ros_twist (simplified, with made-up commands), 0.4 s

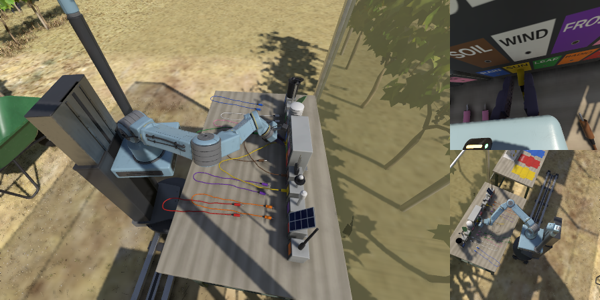R 729 8 55, 75 -14 -65, -18 -98 0, 19. Camera 492 -643 812, -4 63 -77, 100 0 -6

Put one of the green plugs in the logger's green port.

twist: {linear: {x: -0.037, y: 0.006, z: 0.027}, angular: {x: 0.00, y: 0.00, z: 0.00}}
gripper: {position: 0.019}
